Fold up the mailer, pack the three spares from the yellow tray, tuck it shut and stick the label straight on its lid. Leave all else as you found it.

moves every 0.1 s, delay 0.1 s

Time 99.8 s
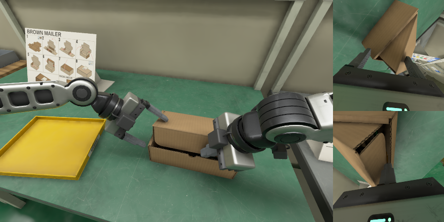C542 R525590304466589530497531405000e612524268 L492589322572569503564432537095e389540288 E511541

R515484486498500501500 L498519493
R522485492496499501500 L498519495
R526486497494498501500 L499517496
R526487502494498502500 L499515498
R524490509494499502500 L499513498
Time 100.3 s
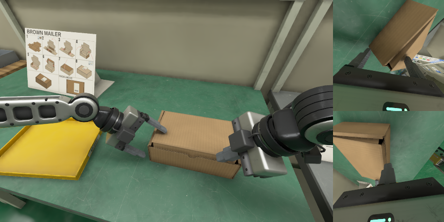C542 R536583300465590524498525403000e621522255 L491598319572569503564432537095e389543287 E511541

R521492517494499501500 L500510499e501500502
R518494522494499501500 L500498500e499495501
R517497524494499501500 L496485502
R517497524495499502500 L483473508
R515496522495499502500e496500508 L471471512
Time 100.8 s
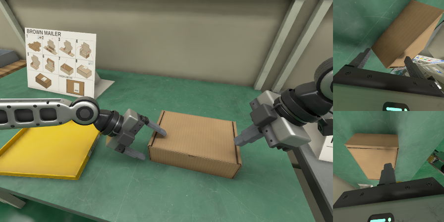C542 R547579310461591513499513401000e621523254 L490597319572570503564432537095e387540285 E512541

R509498513e496496506 L478481508
R503500505e498499503 L493494503
Re500500500
hold
L500500500
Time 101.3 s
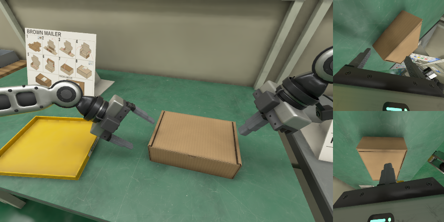C542 R550578315460591509500510400000e620522256 L482590322572570503564432537095e384539281 E511541

L500498500500500499460
L500490502504499495460
L500482504508497491460
L500478504510497489475
L501477503510497488500
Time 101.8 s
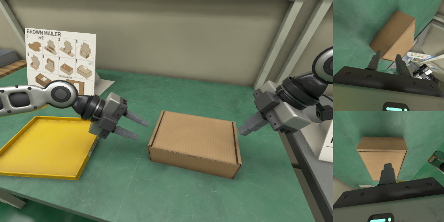C542 R550578315460591509500510401000e620522256 L482586323576564509558426534040e382538278 E511541

L504479503510497488500
L507481504510498488500
L511484504510498488500
L514487504510497488500
L518489504511497489500
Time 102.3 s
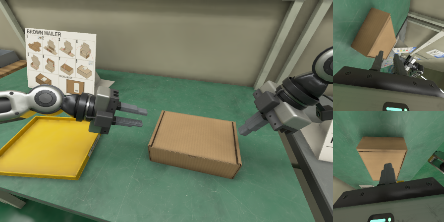C542 R550578315460591509500510401000e620522256 L485575325588542523538410520030e379539272 E511541

L519491504510497490500
L512495502506498493500
hold
hold
L500500500
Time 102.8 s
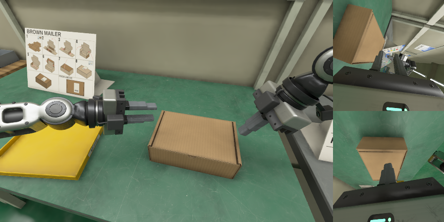C542 R550578315460591509500510401000e620522256 L492571327591525532524403508030e381543274 E512541

B499500500
B493500506
B481500516
B468499527
R498499498 B456498536
L499499499 B448498544
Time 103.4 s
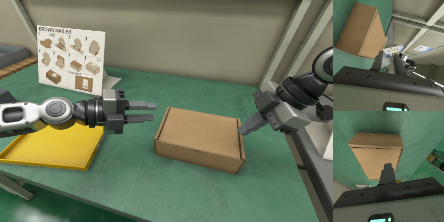C542 R550578315460591509500510400000e620522256 L492571327591525531524403509030e381543274 E511541

B442498549
B439497551
B440497551
B444497548
B451498542
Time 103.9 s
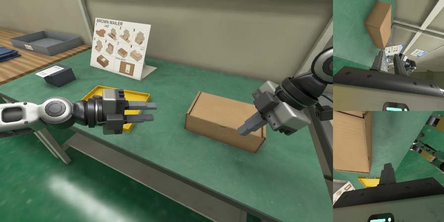C542 R550578315460591509500510401000e620522256 L492571327591525531524403508030e381543274 E512541

B460499534
B472499525
B484499514
R502501501 L502501502 B496500506
B502500508
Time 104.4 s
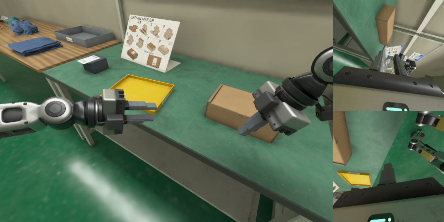C542 R550578315460591509500510401000e620522257 L492571327591525532524403508030e381543275 E512541

B505500518
R499500500 L499500499 B505501530
B506501541
R499500501 L499500500 B507500550
B509500558
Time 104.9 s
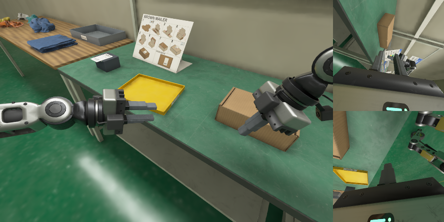C542 R550578315460591509500510401000e620522259 L492571327591525531524403508030e380543272 E511541

R499500500500499500500 B510501564
B511501570
L499500500 B512501574
B512501576
B512501577
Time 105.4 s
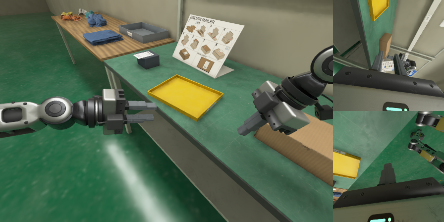C542 R550578315460591509501510401000e620522257 L492571327591525531524403508030e380543274 E512541

B512501577
L500500500 B512501575
B512501571
B511500566
B510500560
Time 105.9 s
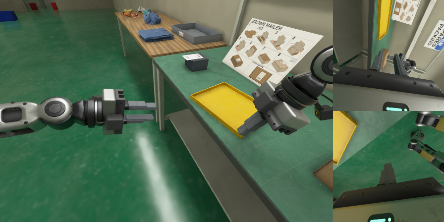C542 R550578315460591509501510400000e619522260 L492571327591525531524403508030e379543272 E512541

B508500553
B507501544
R501500500 B505501534
R501500500 L501500500 B504500523
B502500513
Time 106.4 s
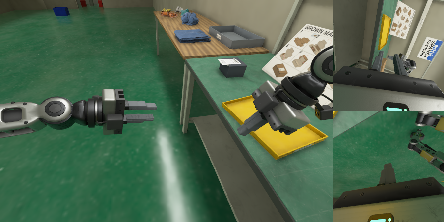C542 R550578315460591509501510401000e620522256 L492571327591525531524403508030e380543274 E512541

R501500499500501500500 L502500500 B503500503
B509500495
B519499490
B530499485
B540499480
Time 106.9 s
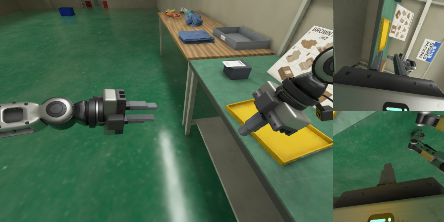C542 R550578315460591509500510401000e621522257 L492571327591525531524403508030e382543278 E512541

B548499476
R501500501 B555499473
B560499471
B564498469
B565498468
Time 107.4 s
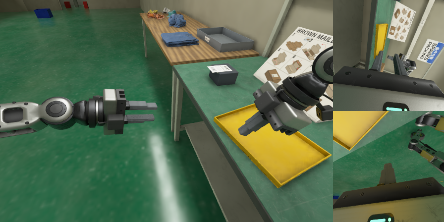C542 R550578315460591509500510401000e620522256 L492571327591525531524403508030e381543275 E512541

B565498467
B563498468
B560498470
B555499473
R500500499 B548499476
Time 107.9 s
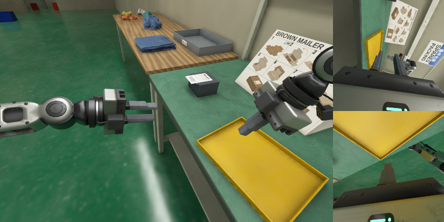C542 R550578315460591509500510400000e621522257 L492571327591526531524403508030e382543278 E511541

B539499480
B530499485
B520500490
R499500500 B509500495
hold
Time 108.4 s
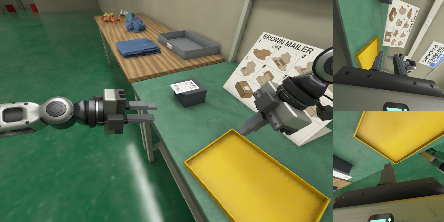C542 R550578315460591509500510400000e620522256 L492571327591526531524403509030e381543274 E511541

hold
hold
R500500500
hold
hold
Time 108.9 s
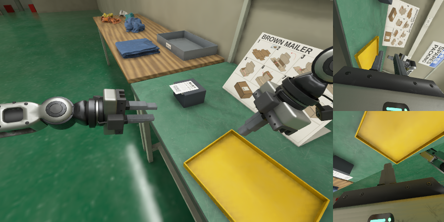C542 R550578315460591509500510400000e620522256 L492571327591525531524403508030e381543274 E511541

hold
L502502523500499500500
L504505546
L505506554500499500500
L505506553500498500500
L505505552
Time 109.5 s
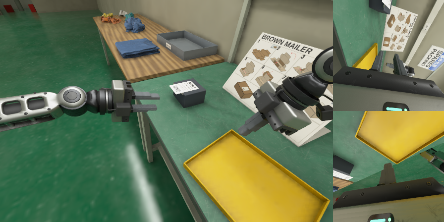C542 R550578315460591509500510400000e620522256 L494573346591525533524403509030e389551285 E511541

L504506553500498501500
L504506553500497501500
L505505553e534518523
L505505554500498500500e540518523
L504507550500497500500e540510523
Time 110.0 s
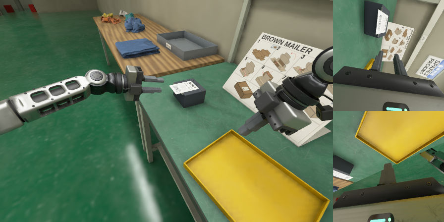C542 R550578315460591509500510401000e620522256 L496576372590526535524403509030e402559296 E511541

L502504530
L501500510
hold
L500500500
L500504501
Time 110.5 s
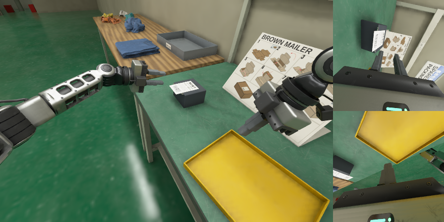C542 R550578315460591509500510401000e620522256 L498577386589526537524403510030e414561302 E512541

L501520506
L503536511e525522501
L508534511
L514523508
L518511508
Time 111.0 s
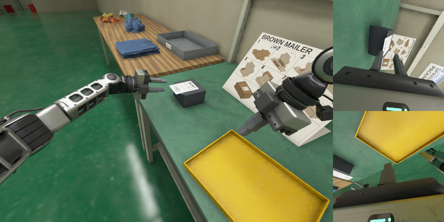C542 R550578315460591509500510400000e620522256 L499589389589526537524403510030e422568303 E511541

L520507508
L517504508
L513504506e520502503
L507502503e513504502
hold
